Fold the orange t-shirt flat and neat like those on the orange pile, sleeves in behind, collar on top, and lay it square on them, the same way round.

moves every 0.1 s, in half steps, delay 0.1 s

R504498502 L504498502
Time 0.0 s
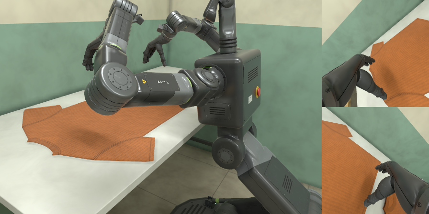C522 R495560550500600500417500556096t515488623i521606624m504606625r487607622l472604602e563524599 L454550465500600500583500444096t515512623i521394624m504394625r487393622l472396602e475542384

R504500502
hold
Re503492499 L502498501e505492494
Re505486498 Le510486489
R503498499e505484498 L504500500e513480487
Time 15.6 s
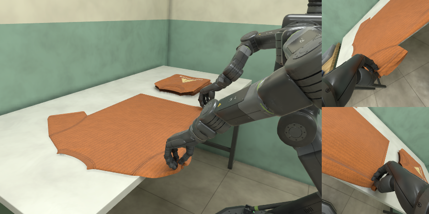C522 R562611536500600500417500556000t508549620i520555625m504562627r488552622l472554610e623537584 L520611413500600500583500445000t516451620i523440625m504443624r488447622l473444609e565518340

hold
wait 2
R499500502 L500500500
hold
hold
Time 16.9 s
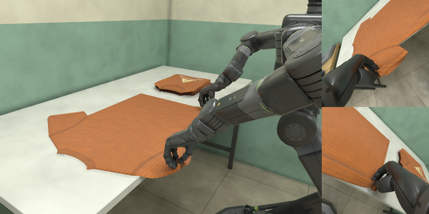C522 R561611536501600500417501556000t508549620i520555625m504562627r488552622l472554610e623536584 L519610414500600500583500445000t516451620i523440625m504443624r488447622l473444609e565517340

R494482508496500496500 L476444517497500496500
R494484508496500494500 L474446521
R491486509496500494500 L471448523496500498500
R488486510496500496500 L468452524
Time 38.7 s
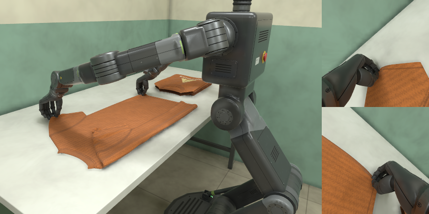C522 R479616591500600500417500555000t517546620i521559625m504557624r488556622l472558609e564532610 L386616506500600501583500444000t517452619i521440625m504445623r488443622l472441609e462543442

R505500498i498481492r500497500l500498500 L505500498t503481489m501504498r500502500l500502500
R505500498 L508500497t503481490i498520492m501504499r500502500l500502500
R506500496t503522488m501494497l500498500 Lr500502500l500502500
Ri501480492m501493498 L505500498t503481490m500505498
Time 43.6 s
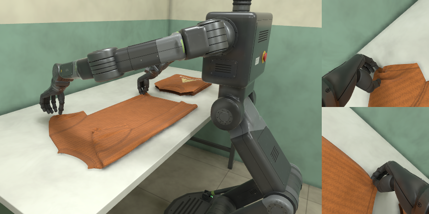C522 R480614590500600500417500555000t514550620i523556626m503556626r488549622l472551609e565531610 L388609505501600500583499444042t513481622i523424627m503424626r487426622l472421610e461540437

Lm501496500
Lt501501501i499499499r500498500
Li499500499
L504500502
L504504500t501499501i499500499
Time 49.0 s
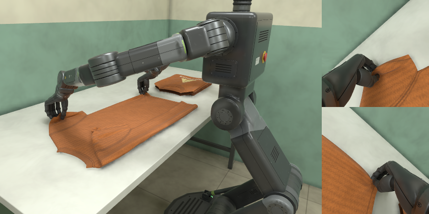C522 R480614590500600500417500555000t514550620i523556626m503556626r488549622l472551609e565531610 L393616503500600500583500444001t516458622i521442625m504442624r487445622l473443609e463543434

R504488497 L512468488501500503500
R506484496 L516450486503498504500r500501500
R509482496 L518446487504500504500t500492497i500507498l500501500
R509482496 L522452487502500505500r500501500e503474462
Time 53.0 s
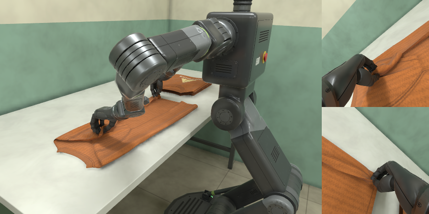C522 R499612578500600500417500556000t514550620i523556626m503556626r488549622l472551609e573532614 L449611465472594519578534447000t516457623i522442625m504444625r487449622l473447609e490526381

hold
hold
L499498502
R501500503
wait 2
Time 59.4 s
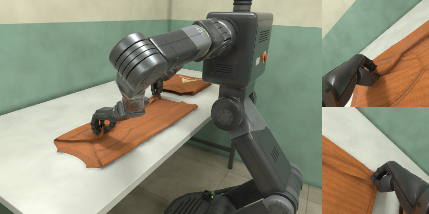C522 R500612577500600500417500555000t514550620i523556626m503556626r488549622l472551609e574533614 L450611464472594519578534448000t516457623i522442625m504444625r487449622l473447609e491525381

R511500496 L512500495
R507500499
hold
hold
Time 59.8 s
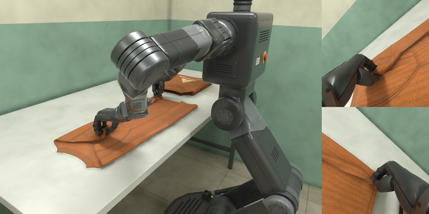C522 R502612576500600500417500556000t514550620i523556626m503556626r488549622l472551609e574533614 L452611463472594519578534448000t516457623i522442625m504444625r487449622l473447609e491525380

hold
hold
Rt504520488i497480491m501489494 L501498503498500499500t500492497l500499500
Rt503509496i497488495m501493497r500503500l500503500 L501498503497500496500t500498499i499504498m500501499r500497500l500496500
Rt502490503i499499499m501501499r499510500l500508500 Lt499506501i499499500m500497500r500492500l500495500
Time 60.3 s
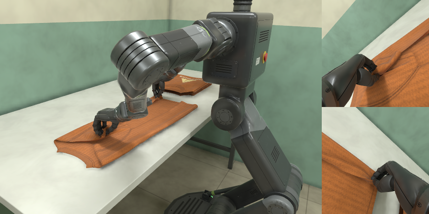C522 R502613576500600500417500556000t513550620i520557626m503556626r488549622l472551609e574533614 L452611463472594518578533447000t516457623i522442625m504444625r487449622l473447609e491525380

Rt503486504i502500499r500507500l500506500 L499496502497500496500t499508501l499492500
Rt503478505i501506499m501507499r500510500l500509500 L499496502497500496500t499513501i500494500m500492500r500492499l500491500
R502498501t502485504i500502500m501503500r500503500l500504500 L501498503497500496500t499507501i500497500m500497500r500496500l500495500
Rt500489501i500507500m500507500r500507500l500507500 L502498501497500496500t500508501i500493500m500493500r500492500l500492500
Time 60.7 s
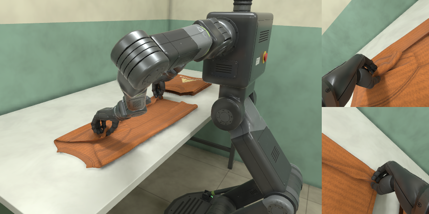C522 R502613576500600500417500556010t515534624i521559625m504560625r488559622l472560609e574533614 L451611463475595517579530447013t515467624i521439625m504439625r487440621l472437609e491524380

R499496502t499498500i500502500m500502500r500503500 L501496503497500496500t500502500i500497500m500498500r500496500l500497500
Rt499495499i500507500m500507500r500508500l500509500 L499496502497500496500t500506500i500493500m500493500r500492500l500492500
Rt500500499i500502500m500501500r500503500l500503500 L499496502497500496500t500501500i500498500m500499500r500498500l500498500
Rt500495500i500507500m500506500r500507500l500507500 L499498502497500496500t500506500i500494500m500494500r500494500l500493500
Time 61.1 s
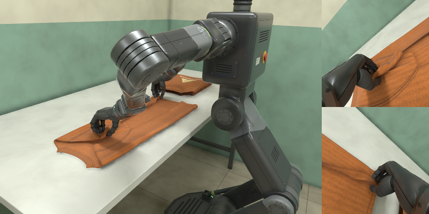C522 R502612576500600500417500556023t515528624i521565625m504566625r487565622l472567609e574533614 L451611463478596515580527446024t515473624i521433625m504433625r487433621l472431609e491524380

R502498501t500499500i500502500m500502500r500502500l500502500 L499498502496500496500t500502500i500498500m500498500r500498500l500498500
R502494496498500499500t500493500i500507500m500507500r500507500l500508500 L496494503494498490500t500508500i500493500m500493500r500493500l500493500
R499490493497500496500t500498500i500502500m500502500r500502500l500502500 L495490506493500487500t500502500i500498500m500498500r500498500l500499500
R496486491496500494500t500493500i500507500m500507500r500507500l500507500 L491486509491500487500t500507500i500494500m500493500r500494500l500494500
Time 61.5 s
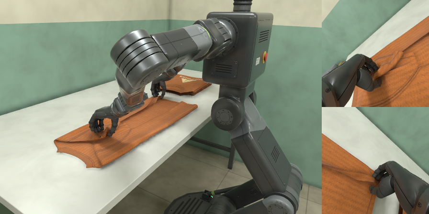C522 R502611575501600499417501555034t515523624i521571625m504571625r487572622l472574609e573532614 L451610464484598511582519446036t515479624i521427625m504428625r487427622l472425609e491524380

R496486491496500494500t500498500i500502500m500502500r500502500l500501500 L491488509489500486500t500502500i500498500m500498500r500499500l500499500
R496486491496500496500t500493500i500507500m500507500r500507500l500507500 L491486509489500486500t500507500i500493500m500493500r500493500l500493500
R497488492496500496500t500498500i500501500m500501500r500501500l500502500 L492488507489500486500t500502500i500498500m500499500r500498500l500498500
R497488492496500496500t500493500i500506500m500506500r500506500l500507500 L492488507491500487500t500507500i500494500m500494500r500493500l501494500
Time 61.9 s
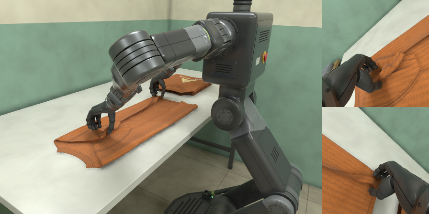C522 R501609573505600497417506556042t515518624i521576625m504576625r487576622l472578610e572531614 L449608465493600504583508445045t515483624i521423625m504423625r487423622l472421610e490524381

R497486492496500494500t500498500i500501500m500501500r500501500l500501500 L492488507491500487500t500502500i500499500m500499500r500499500l501499500
R497486492496500494500t500493500i500507500m500507500r500507500l500506500 L492488507489500486500t500507500i500493500m500493500r500493500l500493500
R496486491497500496500t500498500i500502500m500502500r500502500l501501500 L494488508489500486500t501501500i500498500m500498500r500499500l500499500
R496488491497500496500t500493500i500507500m500507500r500507500l501506500 L492488507489500486500t501507500i500493500m500493500r500493500l500494499
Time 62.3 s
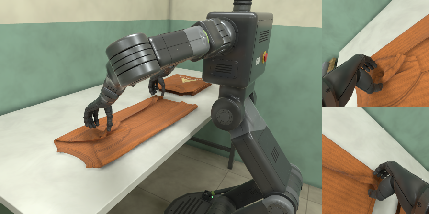C522 R500606571509599494417511555052t515513624i521580625m504581625r487581622l472583610e570529613 L447606466504600497583495445055t514488624i521418625m504418625r487418622l472415610e487525383

R497488492496500496500t501492500i500507500m500507500r500507500l501506499 L494488508491500487500t500506500i500494500m500494500r500494500l500495499
R500492496497500496500 L497492505496500491500t500506500
Rl500503499 L501496503e493492505
Rt500499500 Le496492504
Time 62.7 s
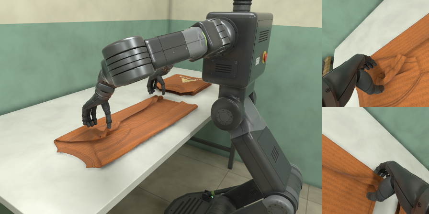C522 R499605569512599492418514555067t515506624i521588625m504588625r487588622l473590609e568527613 L446605467512599492582486445067t515494624i521412625m504412625r487411622l472409609e485527386

hold
hold
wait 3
L504496500
hold
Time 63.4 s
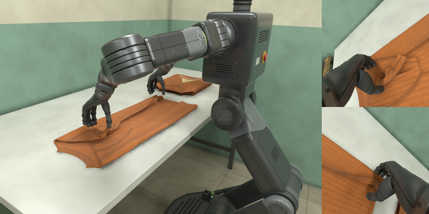C522 R499605569511599492418514555068t515505624i521588625m504588625r487589622l473591609e568527613 L446605467512599493582486445068t515495624i521412625m504412625r487411622l472409609e484526386

hold
hold
R492500480t500499500i500501500m500501500r500501500l500501500e479496492 L504500502496500496500t500503500i500497500m500497500r500497500l500498499
R484502461498500499500t500498500i500502500m500502500r500502500 L507502504493500492500
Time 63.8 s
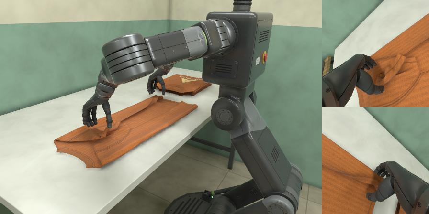C522 R499605569511599492418514555068t515505624i521588625m504588625r487589622l473591609e568527613 L447604466512599493582486445068t515495624i521412625m504412625r487411622l472409609e484525386

R478504449499500497500l500501500 L509502504492500489500t500505500i500496500m500495500r500496500l500496498
R477504451499500497500t500498500i500502500m500502500r500502500l500501500 L507500504494500490500t500503500m500498500
R479502452 L509500504494500490500t500505500i500496500m500496500r500495500l500493497
R480502450498500499500t500498500i500502500m500502500r500502500l500502499 L511500505494500490500
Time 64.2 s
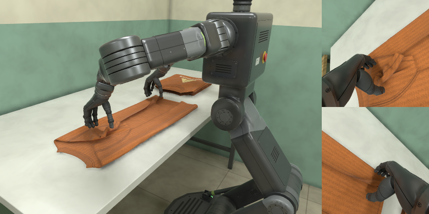C522 R495606560513599492418515555072t515503624i521590625m504590625r487591622l472592608e559529608 L448605467519597488581478446077t515499625i521408625m504407625r487407622l473409609e482527388

R480502450498500499500t500499500 L511506501
R481504453498500499500 L510512498i500499500
R491508469 L509514496498500499500
R499512484l500499500 L510512494l499497499
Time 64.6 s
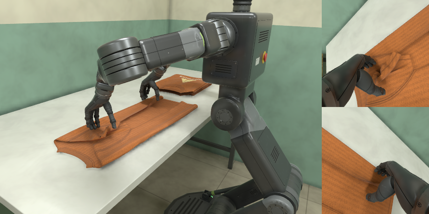C522 R491607549514599491418517555075t515502624i521592625m504592625r487592622l472594607e550531601 L450607467523596485580473447083t515503624i521405625m503405625r487403622l473406607e481527390

R504514493 L515508492
R505516494l500500501 L523502489l499497499
R505516494l500501500 L524498487
R505514494 L525498486
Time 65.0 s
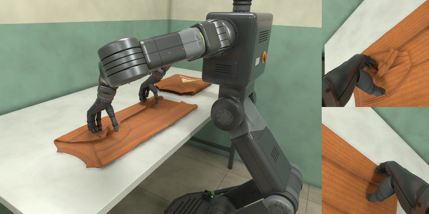C522 R490610546514599491418517555075t515502624i521592625m504592625r487592622l472593607e548533599 L453609465523596484580472447083t515503624i521404625m503405625r487403622l473404606e482527389

R511508505 L524498487
R520502519 L524498487
R522498527 L524498487
R522498527 L526498488
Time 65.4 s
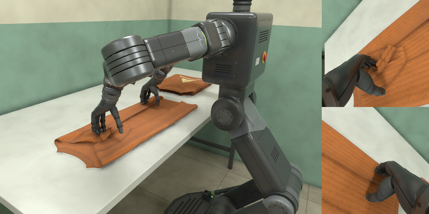C522 R493612548514599491418517555075t515502624i521592625m504592625r487592622l472594607e551534601 L458609462523596484580472447083t515503624i521404625m503405625r487403622l472403606e485526385

R523498525 L526498488
R523498525 L524500487
R522498524 L524500487
R522500524 L524500487
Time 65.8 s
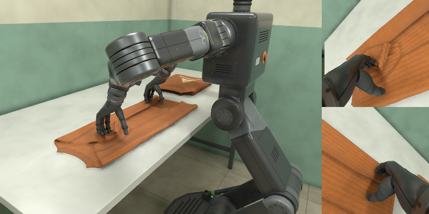C522 R497612553514599491418517555075t515502624i521592625m504592625r487592622l472594607e555533604 L463609459523596484580472447083t515503624i521404625m504405625r487403622l472403606e488524383

R522500524 L524498487
R523498525 L524498487
R524498523 L526500488
R527500522 L524500492
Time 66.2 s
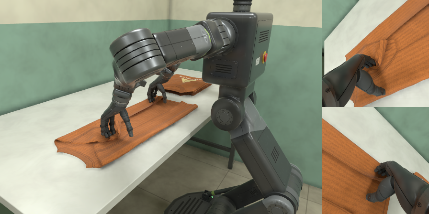C522 R502612558514599491418517555075t515502624i521592625m504592625r487592622l472594607e562532609 L468609456523596484580472447083t515503624i521404625m504405625r487403622l472403606e491522380

R529500519 L517498506
R529498519 L512498521
R528498520 L509498531
R527500522 L508498533
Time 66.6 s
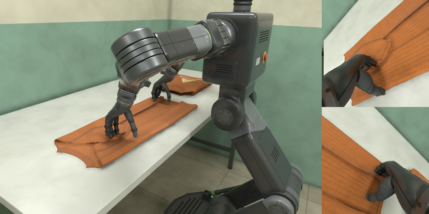C522 R507612562514599491418517555075t515502624i521592625m504592625r487592622l472594607e567532611 L471610457523596484580472447083t515503624i521404625m504405625r487403622l472403606e490523381

R528500520 L508498533
R529500519 L509498531
R524500510 L509498531
R520500501 L509498531
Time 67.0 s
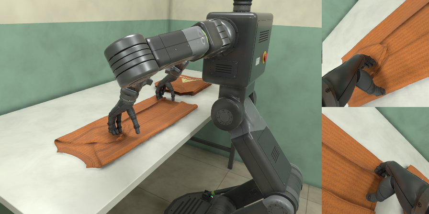C522 R513612566514599491418517555075t515502624i521592625m504592625r487592622l472594607e573531614 L473610464523596484580472447083t515503624i521404625m504405625r487403622l472403606e486527385

R517500497 L508498533
R517500497 L510498534
R517500497 L512498535
R520498496 L512500535
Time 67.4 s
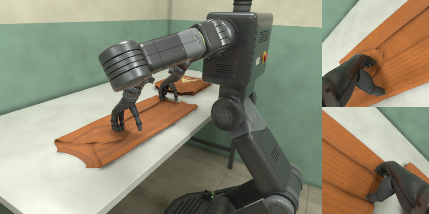C522 R517612565514599491418517555075t515502624i521592625m504592625r487592622l472594607e576531615 L475610472523596484580472447083t515503624i521404625m504405625r487403622l472403606e480532391

R520498496 L513500533
R518500495 L513498533
R517500497 L513498533
R517498497 L511496532e480510532
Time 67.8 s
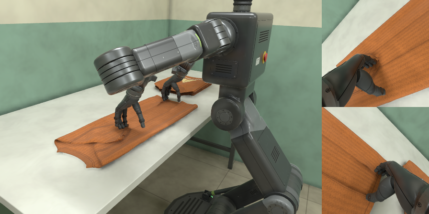C522 R520612565514599491418517555075t515502624i521592625m504592625r487592622l472594607e577532616 L477610478523596484580472447083t515503624i521404625m504405625r487403622l472403606e477535396

R516486495 L513486524
R513472493 L515476514
R513466493 L518470509
R513464493 L518468509
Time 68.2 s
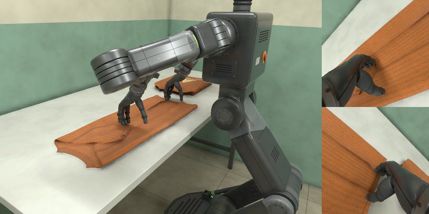C522 R523610564514599491418517555075t515502624i521592625m504592625r487592622l472594607e579531616 L479607483523596484580472447083t515503624i521404625m504405625r487403622l472403606e474536401

R513466491 L517468511
R511468492 L516472508
R507480495 L509482504
L504492502
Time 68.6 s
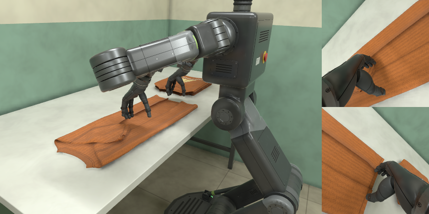C522 R525603562514599491418516555075t515502624i521592625m504592625r487592622l472594607e580528617 L483601485523596484580472447083t515503624i521404625m504405625r487403622l472403606e472535403

hold
hold
hold
hold
B499498503
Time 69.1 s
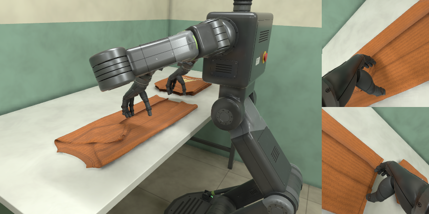C522 R526602562514599491418517555075t515502624i521592625m504592625r487592622l472594607e580527617 L483600485523596484580472447083t515503624i521404625m504405625r487403622l472403606e472535403

B496493510
B491485522
B486476534
R509498504500500500500 B481469545
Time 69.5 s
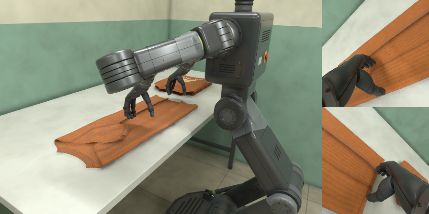C522 R527602561515599492415517550075t515502624i521592625m504592625r487592622l472594607e579527620 L489601482525596486583472452083t515503624i521404625m504405625r487403622l472403606e483535400

B478462554
B475456563
B473452568
B471447574
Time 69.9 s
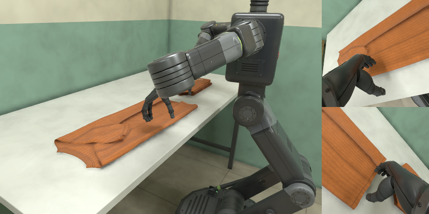C522 R533602562516599494408517536075t515502624i521592625m504592625r487592622l472594607e575527626 L507600478526596490589472465083t515503624i521404625m504405625r487403622l472403606e509535396

B470444578
B470444580
B469444580
B470446576
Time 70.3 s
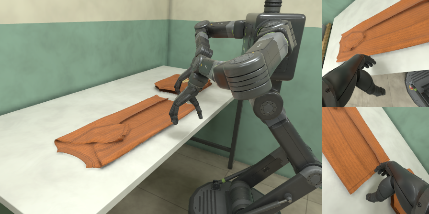C522 R541602564517599498402517514075t515502624i521592625m504592625r487592622l472594607e567527636 L535600476528596496595472486083t515503624i521404625m504405625r487403622l472403606e555535397

B472449571
B475453567
B476457562
B479464552
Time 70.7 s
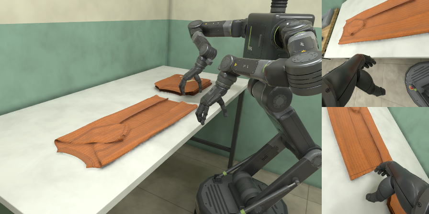C522 R547602567517599501402517493075t515502624i521592625m504592625r487592622l472594607e557527644 L561600480528596502596472507083t515503624i521404625m504405625r487403622l472403606e598535407

B483471541
B488479530
B492487519
B497495508
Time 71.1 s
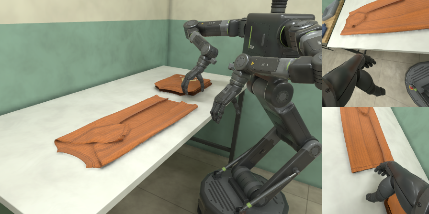C522 R551602571516599503403517482075t515502624i521592625m504592625r487592622l472594607e551527647 L574600485527596505594472518083t515503624i521404625m504405625r487403622l472403606e622535418

hold
hold
hold
hold
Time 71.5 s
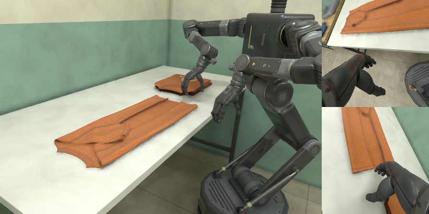C522 R550602569517599504403517481075t515502624i521592625m504592625r487592622l472594607e550527647 L574600485528596505594472518083t515503624i521404625m504405625r487403622l472403606e624535419

hold
R496482504499494502500t500503500i500499500m500499500r500497500l500498501
R486466506498490504500t500512500i499494500m500497500r500494500l500495502
R480452508497486505500t500505500i500495500m500495500r500496500l500494502
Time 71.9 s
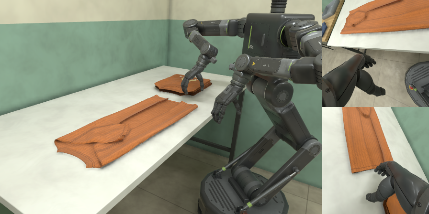C522 R549600570516599504404516479073t515503624i521591625m504592625r487591622l472593608e550526648 L574600485528596505594472518083t515503624i521404625m504405625r487403622l472403606e624535419

R478444509497482505500t500504500i500495500m500495500r500496500l500496501
R479440510499480506500t500502500i500495500m500495500r500496500l500496500
R479442512499482506500t500504500i500495500m500495500r500496500l500496500
R480450508497484505500i500495500m500495500r500495500l500496500
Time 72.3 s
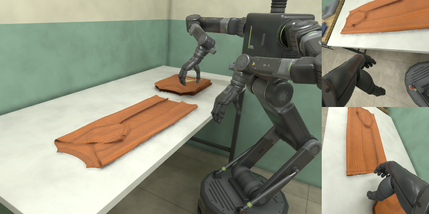C522 R545588572511599504407512466060t515510624i521584625m504586625r487585622l472586609e554519655 L574600485528596505594472518083t515503624i521404625m504405625r487403622l472403606e624535419

R483458507497486505500t500503500i500496500m500495500r500495500l500496500
R491476504t500504500m500499500
Rt501516498i500492499m500496499
R500498500t500502500i500498500m500499500
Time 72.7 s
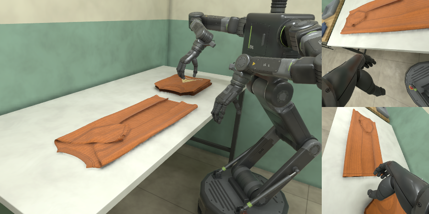C522 R542581573508600504409509459051t515515624i521580625m504581625r487580622l472582609e558514659 L574600485528596505594472518083t515503624i521404625m504405625r487403622l472403606e624535419

Rt500497500i500501500m500498500
hold
hold
hold
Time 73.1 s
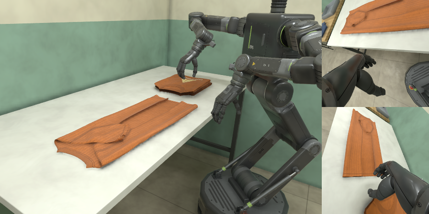C522 R542581573508600504409509459049t515515624i521579625m504579625r487580622l472581609e558514659 L574600485528596505594472518083t515503624i521404625m504405625r487403622l472403606e624535419

hold
R501500498
hold
hold
hold
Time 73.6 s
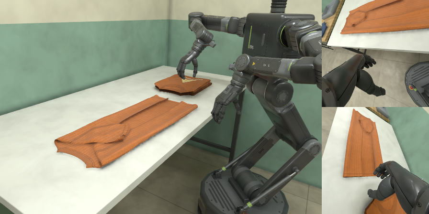C522 R542581573508600504409509459050t515514624i521579625m504579625r487580622l472581609e558514659 L574600485528596505594472518083t515503624i521404625m504405625r487403622l472403606e624535419

hold
R502500501499502497500
R504502500496504494500
R508504497495506488500e501494503
R512506495492510485500
R516506490489514481500
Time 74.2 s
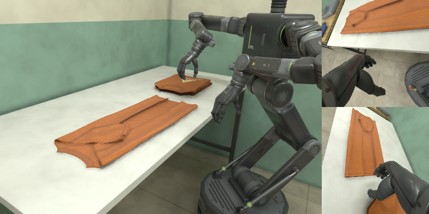C522 R543582572512599501409512461050t515514624i521579625m504579625r487580622l472581609e558514659 L574600485528596505594472518083t515503624i521404625m504405625r487403622l472403606e624535419

R521506490487516476500
R522506487486520471500e501502503
R523504485485524468500e500500500
R526502479483528462500e499502497
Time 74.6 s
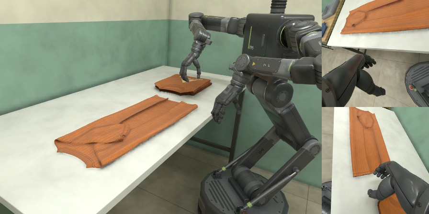C522 R547584570529595490408525471050t515514624i521579625m504579625r487580622l472581609e558515660 L574600485528596505594472518083t515503624i521404625m504405625r487403622l472403606e624536419

R528498476480532459500e501506498
R525496472479536456500e500506500
R523490471478540454500e502508501
R519480467477544448500e503504504
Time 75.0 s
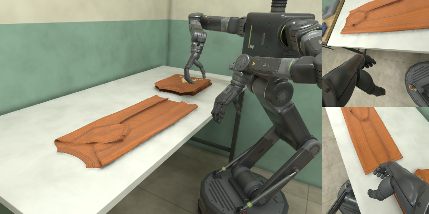C522 R554583564550580469414549487050t515514624i521579625m504579625r487580622l472581609e558516660 L574600485528596505594472518083t515503624i521404625m504405625r487403622l472403606e624535419

R512472462477550444500e502508501
R504468460477552442500e500506500
R495462457475556438500e502510501
R484456456475560434500e503512504
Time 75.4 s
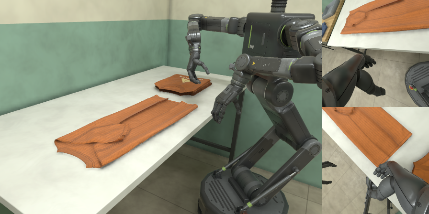C522 R557576553560545433444582505050t515514624i521579625m504579625r487580622l472581609e558518660 L574600485528596505594472518083t515503624i521404625m504405625r487403622l472403606e624535419

R470450461476562432500e503506504
R455450464475564429500e503510504
R440446468475568425500e503510504
R429448476476568423500e503508504
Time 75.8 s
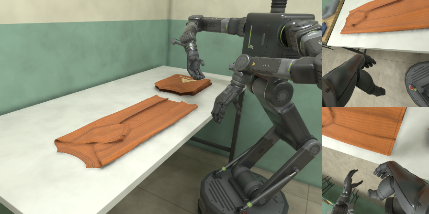C522 R550565544538509408487599504050t515514624i521579625m504579625r487580622l472581609e559519660 L574600485528596505594472518083t515503624i521404625m504405625r487403622l472403606e624535419

R416452485476570419500e502510501
R404460495473570415500e502512501
R396466507471572414500e504512504
R393474518472570417500e504510504
